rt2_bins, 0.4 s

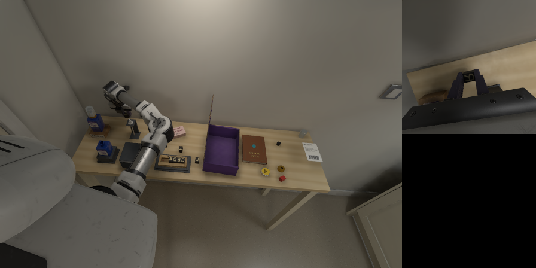R 826 296 80, 25 5 -97, 19 -98 0, 25. Base. Camera 138 -285 927, 62 13 -78, 27 -96 6

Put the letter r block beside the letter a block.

0 127 123 154 128 128 70 255 128 128 128
